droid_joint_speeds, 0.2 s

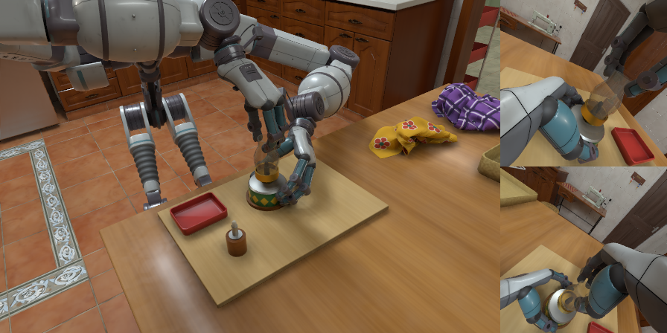R joints 150 20 -100 115 -109 75 -91, 661 140 994, 2 1 -100, 98 18 2, 28, tips 21 33 153, 34 82 155, 9 81 154. L joints 55 67 -32 131 46 -30 94, 658 149 867, 17 -87 -47, -98 -19 -1, 84, tips 22 -7 153, 30 -111 155, 6 -111 154. Torso joints 293. Base. Camera 1278 -120 1388, -77 28 -57, 38 92 -7

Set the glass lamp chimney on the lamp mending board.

[0.04, 0.01, 0.04, -0.02, 0.07, 0.02, -0.05, 0.89, 0.000, 0.000, 0.000, 0.000, 0.000, 0.000, 0.000, 0.000, 0.000, 0.00, 0.00, 0.00, 0.00, 0.00, 0.00, 0.00, 0.42, 0.000, 0.000, 0.000, 0.000, 0.000, 0.000, 0.000, 0.000, 0.000, 0.000, 0.000, 0.000, 0.00]
